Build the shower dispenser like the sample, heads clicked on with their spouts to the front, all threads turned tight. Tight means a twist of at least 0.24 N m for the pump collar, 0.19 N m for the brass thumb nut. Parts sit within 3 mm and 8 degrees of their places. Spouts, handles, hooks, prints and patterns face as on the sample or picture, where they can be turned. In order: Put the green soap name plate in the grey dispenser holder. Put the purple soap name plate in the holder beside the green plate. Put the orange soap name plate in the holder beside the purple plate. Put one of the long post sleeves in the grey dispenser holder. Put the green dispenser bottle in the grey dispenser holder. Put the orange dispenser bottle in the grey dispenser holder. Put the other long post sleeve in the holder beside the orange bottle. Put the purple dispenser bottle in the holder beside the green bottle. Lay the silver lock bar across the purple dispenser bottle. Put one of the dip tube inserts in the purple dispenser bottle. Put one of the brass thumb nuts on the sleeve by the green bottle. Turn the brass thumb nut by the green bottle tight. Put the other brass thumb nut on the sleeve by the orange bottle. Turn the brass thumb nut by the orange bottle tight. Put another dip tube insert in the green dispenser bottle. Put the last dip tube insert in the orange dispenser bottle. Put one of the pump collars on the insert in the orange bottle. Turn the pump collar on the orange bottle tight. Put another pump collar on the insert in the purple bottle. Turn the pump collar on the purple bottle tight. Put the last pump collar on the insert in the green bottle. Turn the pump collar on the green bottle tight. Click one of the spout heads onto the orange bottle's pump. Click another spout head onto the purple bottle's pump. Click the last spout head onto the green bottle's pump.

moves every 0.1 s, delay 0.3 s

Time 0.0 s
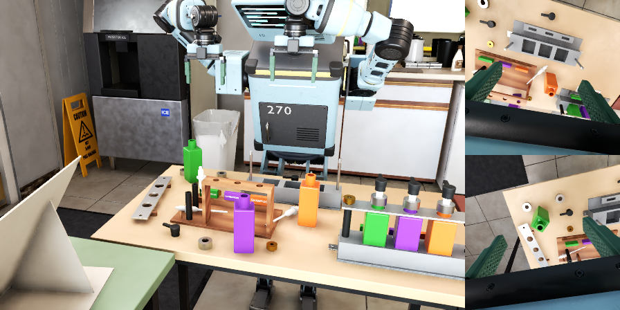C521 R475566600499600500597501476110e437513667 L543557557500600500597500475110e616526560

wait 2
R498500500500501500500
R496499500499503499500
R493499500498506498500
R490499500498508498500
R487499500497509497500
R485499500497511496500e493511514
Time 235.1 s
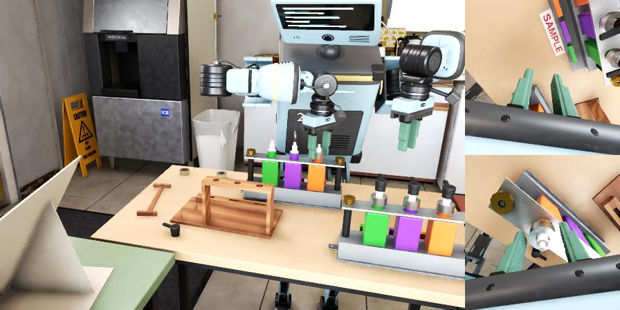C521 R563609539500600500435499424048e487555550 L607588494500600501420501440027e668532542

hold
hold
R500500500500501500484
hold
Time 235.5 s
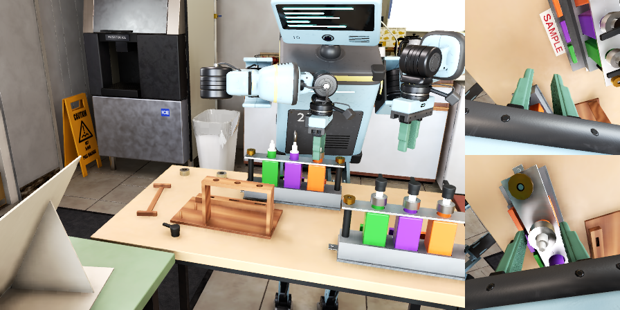C521 R562609539500600499460499408048e487556550 L607588494500600501420501440027e668532542

hold
hold
hold
R500500500500500500496
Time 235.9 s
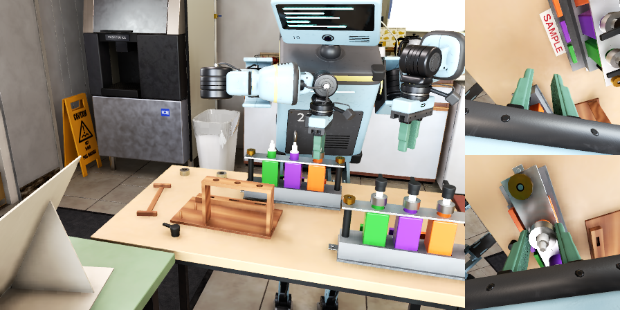C521 R562609539500600499459499409035e487556550 L607588494500600501420501440027e668532542

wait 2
R500500500500522500500
R500500500500543500500e500493501
R500500500500552500500
R500500500500552500500e500491502
R501500500500553500500
R501500500500553500500
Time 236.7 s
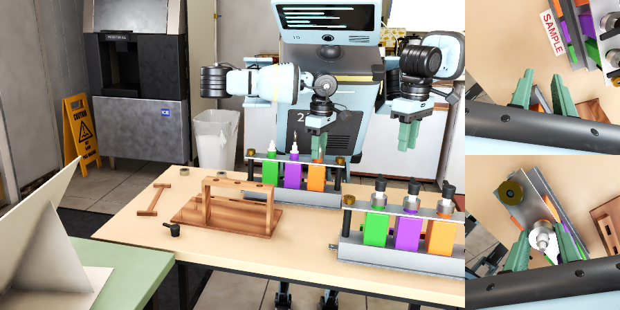C521 R562609539499600499426499432035e487554550 L607588494500600501420501440027e668532542

R501501500500553500500e499491502
R500501500500552499500
R501501500499552499500
R501500500500553499500e500493502
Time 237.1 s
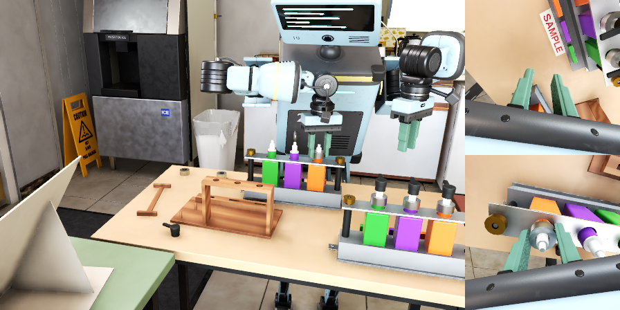C521 R562609539499600500400499505035e487551551 L607588494500600501420501440027e668532542

R501500499500553499500
R501501500500552499500e500490503
R501501500500552500500
R501500500500553500500
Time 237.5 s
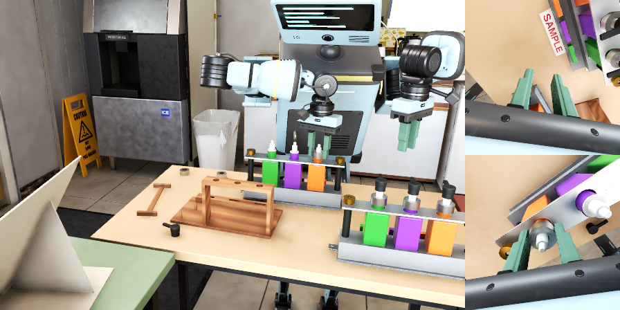C521 R562609539499600499433500574035e487548552 L607588494500600501420501440027e668532542

R500501499500553499500e502490503
R500501499499552499500
R501501500499552500500
R501501500500553500500e503489503
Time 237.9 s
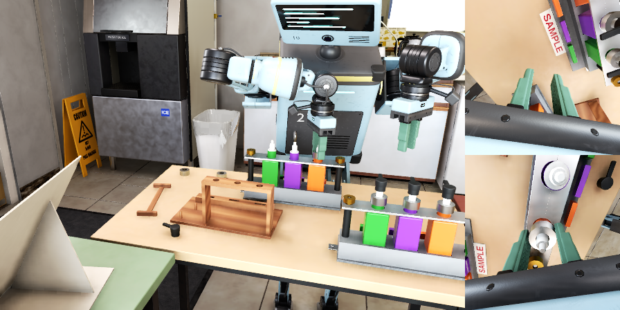C521 R562609539499600500504500600035e488543553 L607588494500600501420501440027e668532542

R500501499500553499500
R500501499500549500500
R501501499499531500500
hold
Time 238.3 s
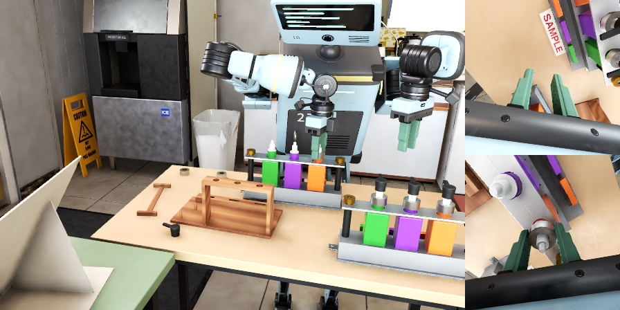C521 R562610539499600500573501568035e489539554 L607588494500600501420501440027e668532542

hold
R500500499500500500500
hold
hold
